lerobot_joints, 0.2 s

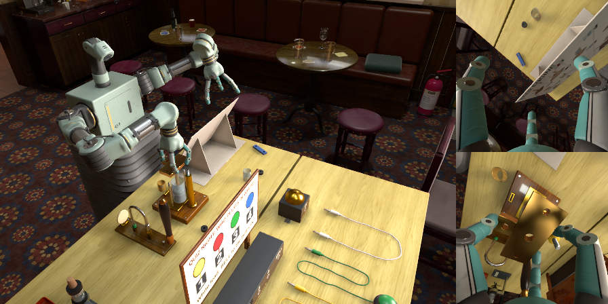R joints 99 29 -82 101 -124 124 -149, 482 -109 235, 1 0 -100, 100 -1 1, 84, tips 0 -66 146, 31 29 146, -31 29 146. L joints 111 54 -73 112 -139 142 -112, 464 301 362, 32 6 -94, -38 -90 -19, 142, tips 0 82 147, 71 -41 147, -71 -41 147. Torso joints 317. Base. Camera 1232 -928 1085, -42 69 -59, 87 50 -3
{"right_j1.pos": 99.0, "right_j2.pos": 28.6, "right_j3.pos": -82.0, "right_j4.pos": 101.2, "right_j5.pos": -124.1, "right_j6.pos": 124.2, "right_j7.pos": -148.8, "right_grip.pos": 59, "right_thumb_x.pos": 0.0, "right_thumb_y.pos": -66.3, "right_thumb_z.pos": 145.6, "right_index_x.pos": 30.8, "right_index_y.pos": 28.6, "right_index_z.pos": 145.8, "right_middle_x.pos": -30.8, "right_middle_y.pos": 28.6, "right_middle_z.pos": 145.6, "left_j1.pos": 111.4, "left_j2.pos": 54.5, "left_j3.pos": -73.1, "left_j4.pos": 112.2, "left_j5.pos": -138.7, "left_j6.pos": 141.8, "left_j7.pos": -111.7, "left_grip.pos": 100, "left_thumb_x.pos": 0.0, "left_thumb_y.pos": 82.0, "left_thumb_z.pos": 146.6, "left_index_x.pos": 71.1, "left_index_y.pos": -41.0, "left_index_z.pos": 146.5, "left_middle_x.pos": -71.1, "left_middle_y.pos": -41.0, "left_middle_z.pos": 146.5, "t1.pos": 317.5, "forward.pos": 0.0, "left.pos": 0.0, "turn_left.pos": 0.0}

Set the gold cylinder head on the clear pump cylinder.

{"right_j1.pos": 96.8, "right_j2.pos": 29.0, "right_j3.pos": -82.2, "right_j4.pos": 102.9, "right_j5.pos": -125.2, "right_j6.pos": 122.4, "right_j7.pos": -147.2, "right_grip.pos": 49, "right_thumb_x.pos": 0.0, "right_thumb_y.pos": -38.5, "right_thumb_z.pos": 144.7, "right_index_x.pos": 19.5, "right_index_y.pos": 11.5, "right_index_z.pos": 141.9, "right_middle_x.pos": -19.2, "right_middle_y.pos": 10.6, "right_middle_z.pos": 141.2, "left_j1.pos": 111.3, "left_j2.pos": 54.5, "left_j3.pos": -73.1, "left_j4.pos": 112.2, "left_j5.pos": -138.7, "left_j6.pos": 141.8, "left_j7.pos": -111.7, "left_grip.pos": 100, "left_thumb_x.pos": 0.0, "left_thumb_y.pos": 82.0, "left_thumb_z.pos": 146.6, "left_index_x.pos": 71.1, "left_index_y.pos": -41.0, "left_index_z.pos": 146.5, "left_middle_x.pos": -71.1, "left_middle_y.pos": -41.1, "left_middle_z.pos": 146.5, "t1.pos": 317.6, "forward.pos": -0.1, "left.pos": -0.2, "turn_left.pos": 0.0}
